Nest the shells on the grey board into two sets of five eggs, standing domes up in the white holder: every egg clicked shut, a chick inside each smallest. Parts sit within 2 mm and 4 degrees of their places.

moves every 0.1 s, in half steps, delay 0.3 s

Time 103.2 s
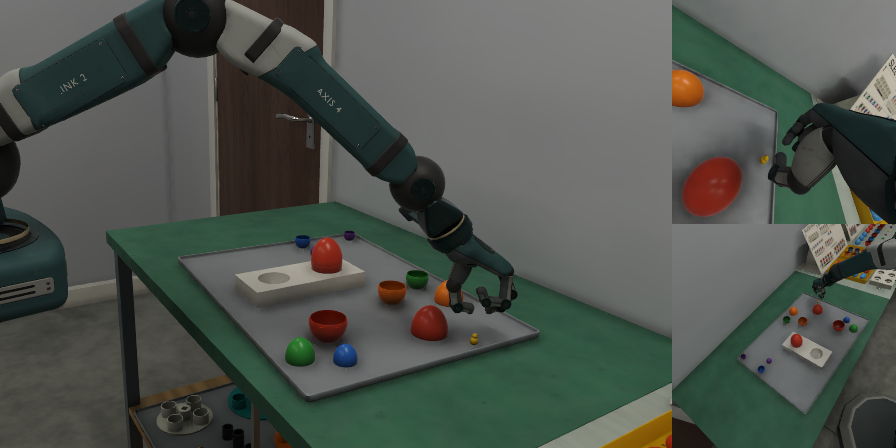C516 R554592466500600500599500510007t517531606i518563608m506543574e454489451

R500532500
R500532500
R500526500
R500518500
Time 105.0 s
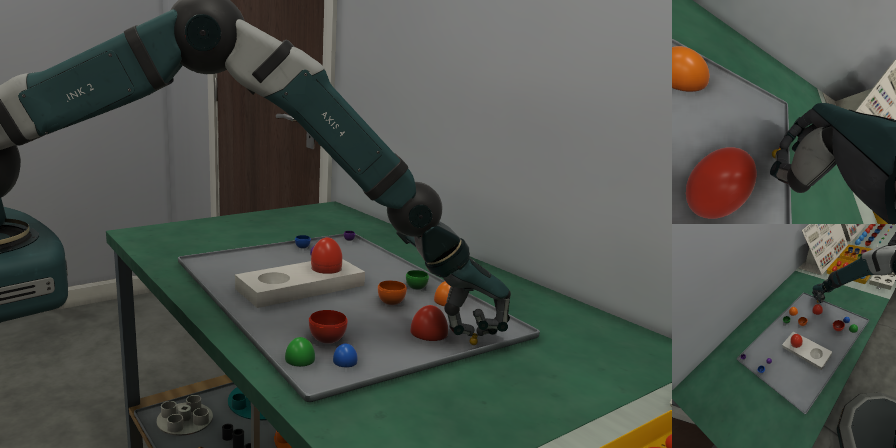C516 R554601466500600500599500510000t517534606i519553608m506543574e457494451

Rt500501500i500499500m500500501
Rt501502499i501498499m500500498
hold
R500496500t501503498i501496498m500500497
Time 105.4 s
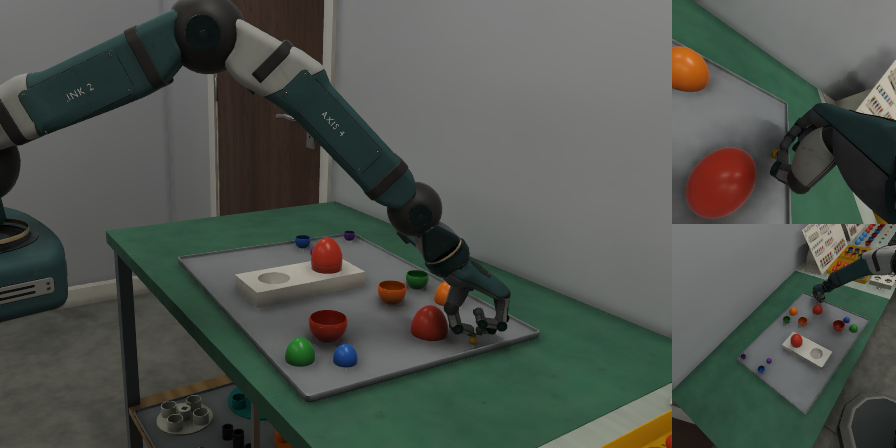C516 R554601466500600500599500510000t517535607i519553608m507543573e457494451

R500488500m500500497
R499472506m500500497
R496456512500498500500m500500497
R488452533500494500500
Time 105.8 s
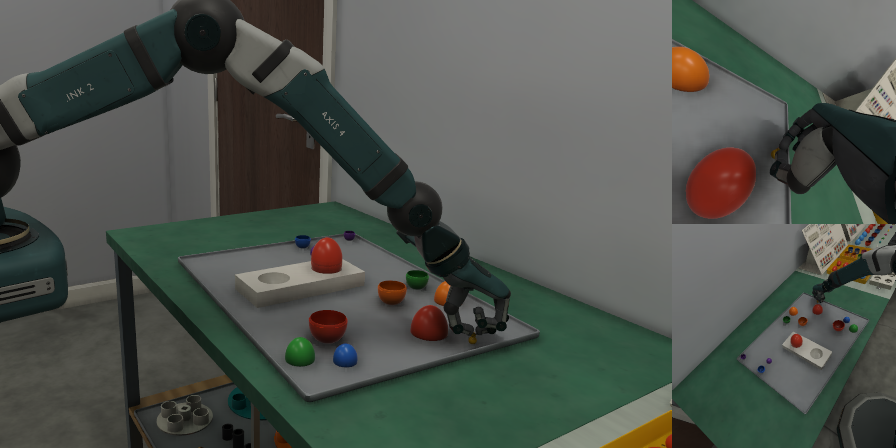C516 R554601466500600500599500510000t518535606i520553608m507544570e457493451

R476464564500488500500
R468480588498484501500
R466490601500482500500
R464498605500482500500
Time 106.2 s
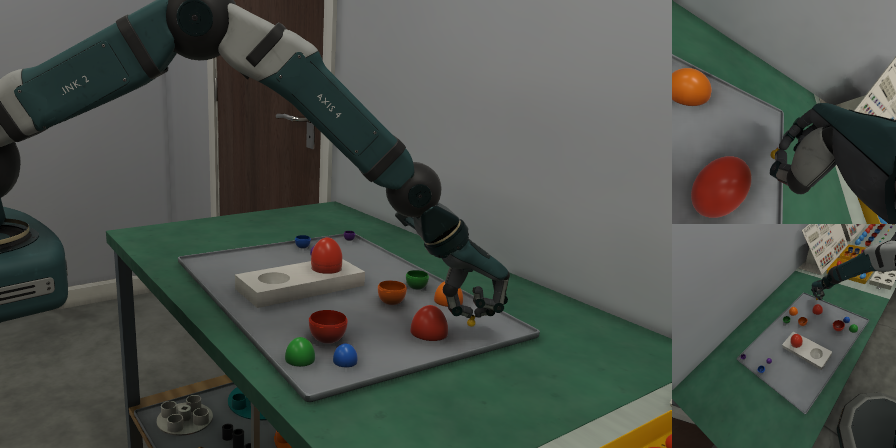C516 R552593470500600500599500513000t518535606i519553608m507544567e453488454

R463500608500482500500
R463500608501482502500
R463500608501482502500
R463500608500480500500
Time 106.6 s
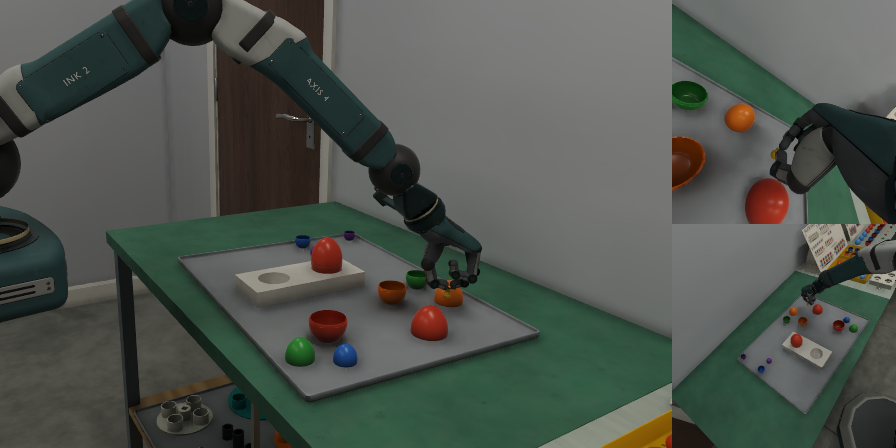C516 R545591491500600500597500526000t518535606i519553608m507544567e449485462

R462500609500480500500
R462500609500482500500
R463500608500482500500
R463500608500482500500
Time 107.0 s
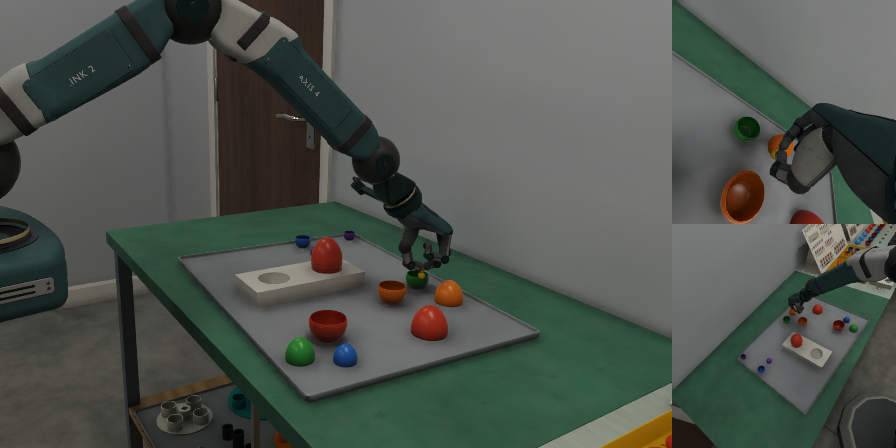C516 R537591512500600500592500539000t518535606i519553608m507544567e446486471

R461500607500482500500
R461500607500482500500
R462500606502484499500
R462500606502484499500
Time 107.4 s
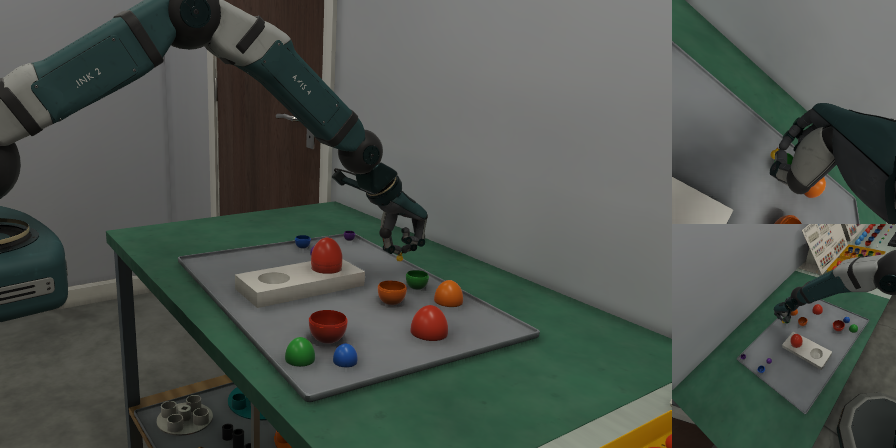C516 R529591534500600500586500551000t518535606i519553608m507544567e444488481

R461500607500484500500
R461500607500484500500
R462500606500484500500
R462502606500484500500
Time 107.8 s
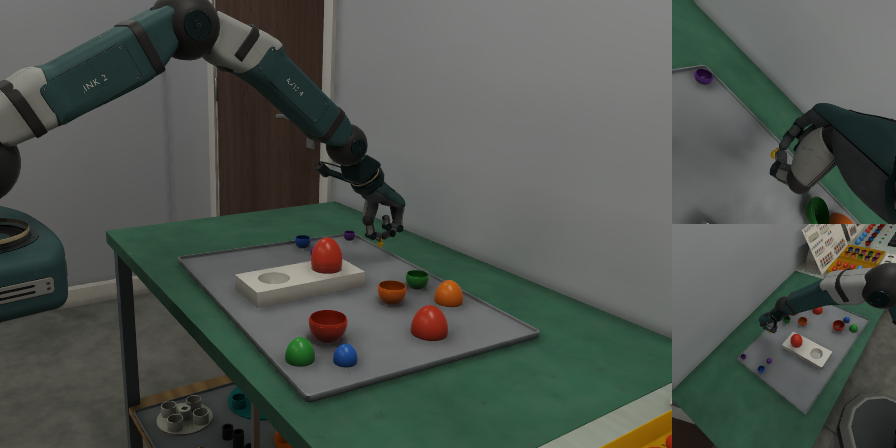C516 R522591555500600500579500561000t518535606i519553608m507544567e441493490

R463502603502486499500
R467506591502488499500
R473510574502490499500
R479514553500492500500
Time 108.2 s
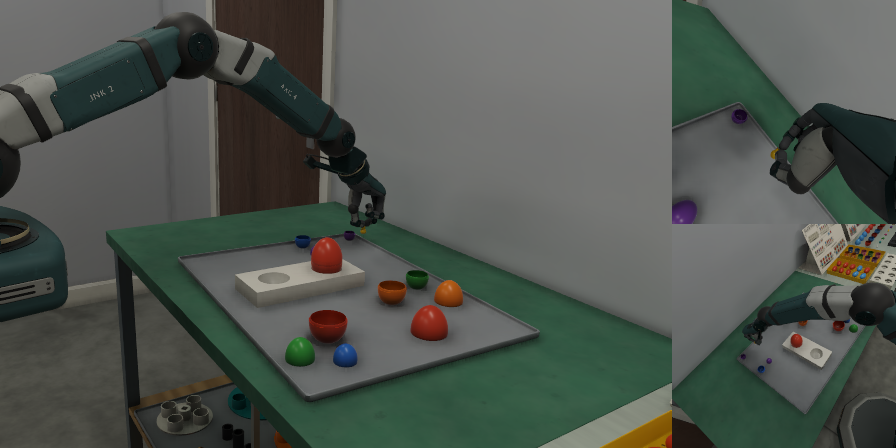C516 R514591577500600499571501570000t518535606i519553608m507544567e438502499

R487516532
R495514515
R499508506502500499500
hold
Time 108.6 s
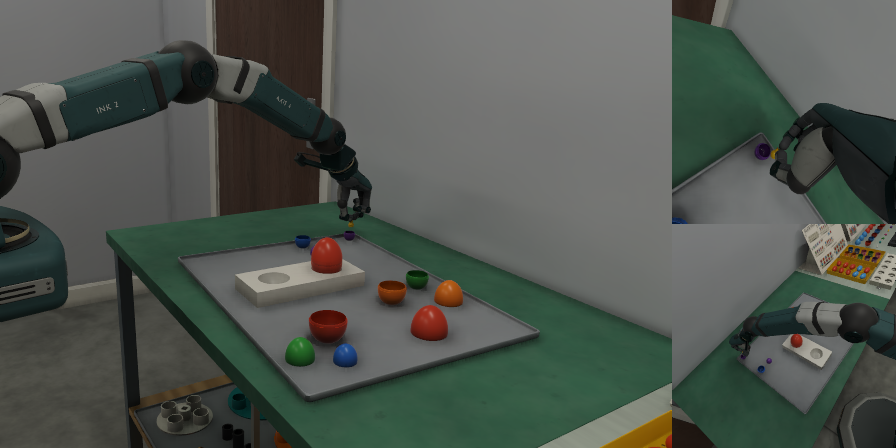C516 R509594590500600499566501575000t518535606i519553608m507544567e437511505

hold
hold
R502506499
R503514501
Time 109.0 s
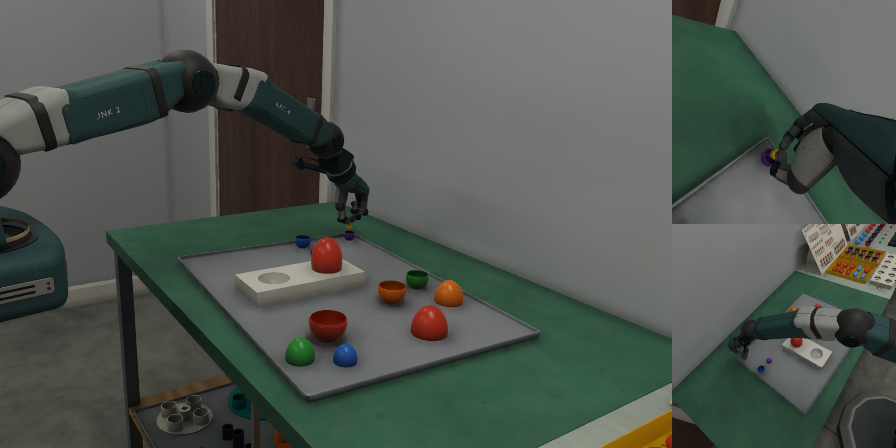C516 R508595592500600500566500575000t518535606i519553608m507544567e437512505

R503522501
R501524502
R500518500
R500510500
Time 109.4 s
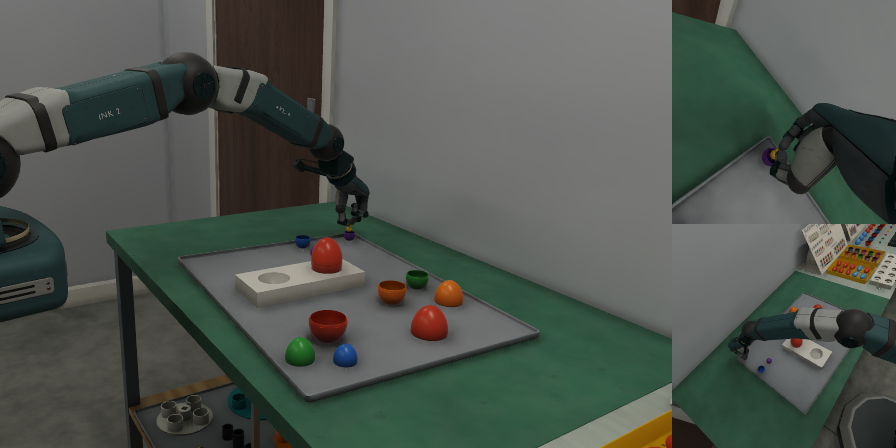C516 R509597592500600500566500575000t518535606i519553608m507544567e437514505

hold
hold
hold
Rt500502500i500498499
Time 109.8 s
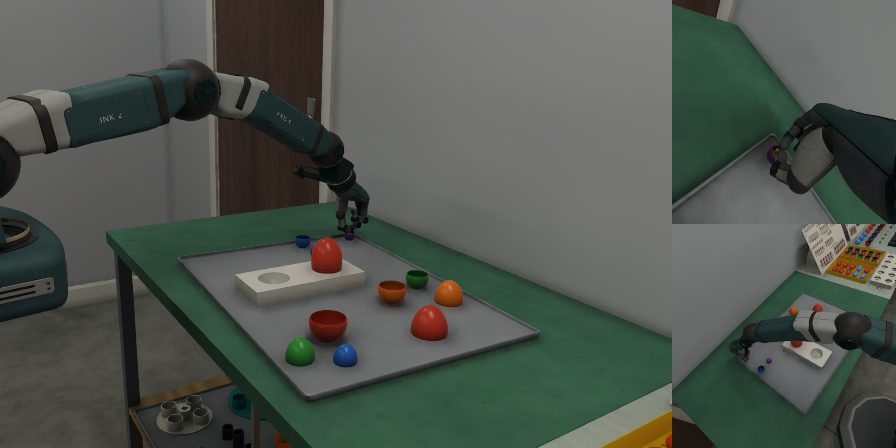C516 R509600592500600500566500575000t518535606i519553608m507544567e438516506

Rt500501500i500499500
Rt500498500i500502500
Rt500495500i500505500
Rt500491500i499512500m500500502
Rt500495500m500500504
